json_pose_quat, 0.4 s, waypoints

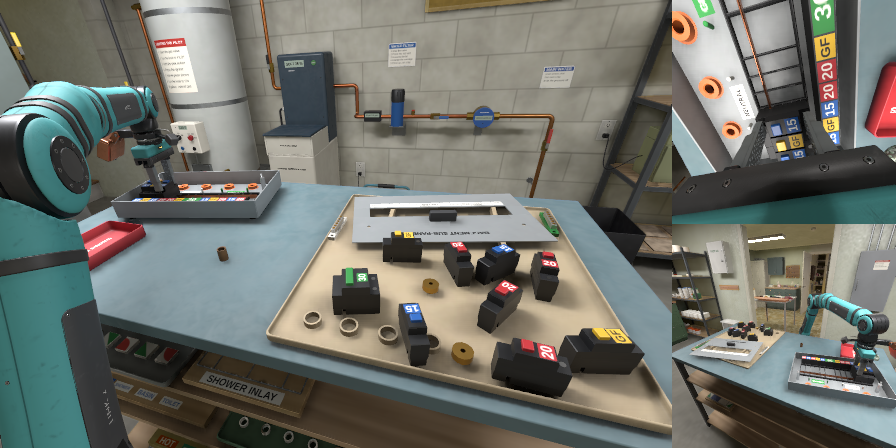R 523 676 958, 0 0 -100, -84 -54 0, 53. Base. Camera 191 -280 1268, 66 57 -49, 63 -78 -6
{"arm": {"position": [0.523, 0.676, 0.958], "rotation": [0.002, -0.877, 0.480, 0.001], "gripper": 0.053}, "base": [0.000, 0.000, 0.000]}

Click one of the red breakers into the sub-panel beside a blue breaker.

{"arm": {"position": [0.527, 0.657, 0.989], "rotation": [0.000, -0.878, 0.479, 0.001]}}
